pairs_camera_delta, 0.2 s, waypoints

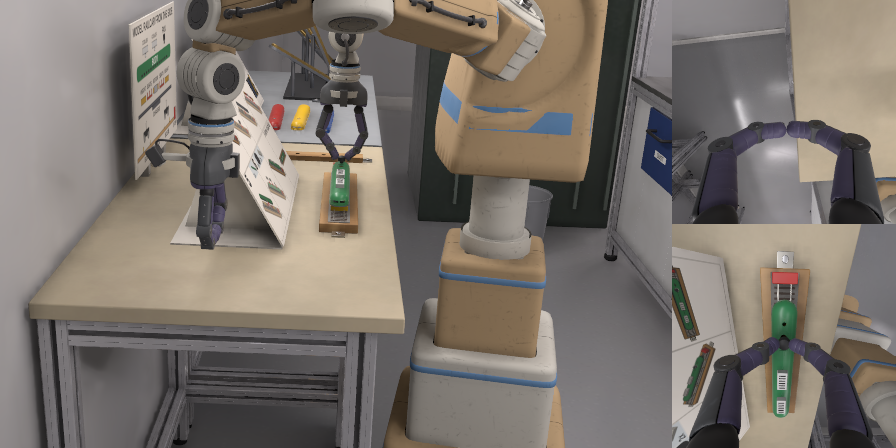R 12 -143 1751, -4 94 34, 100 4 -1, 10, tips 0 -13 146, 0 13 146. L -169 31 1189, -4 94 34, 7 -34 94, 0, tips 0 11 127, 0 -5 127. Base. Camera 548, 4 -94 -34

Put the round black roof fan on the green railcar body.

R: position x=-1 y=+6 z=+2 rotation rx=+0.0 ry=+0.0 rz=+0.1 grip=-10 thumb thumb_x=+0 thumb_y=+3 thumb_z=-1 index index_x=+0 index_y=-4 index_z=-1 | L: position x=+0 y=+0 z=+0 thumb thumb_x=+0 thumb_y=-3 thumb_z=-2 index index_x=+0 index_y=+4 index_z=-3 | base forward=+0 left=+0 turn_left=+0.0
